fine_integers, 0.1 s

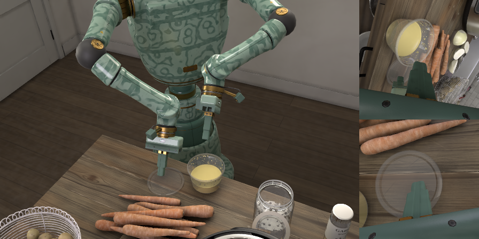R 563 -239 25, 48 -31 -82, -55 -83 0, 0. L 579 -87 148, 57 -38 -73, 62 -39 68, 0. Camera 1424 -373 974, -74 18 -65, 29 95 -6
56326,-23872,2457,27234,-8244,8527,0,57889,-8690,14787,21377,11671,4470,0

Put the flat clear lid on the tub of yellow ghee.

56195,-23941,1955,27246,-8238,8565,0,57898,-8702,14764,21378,11678,4475,1
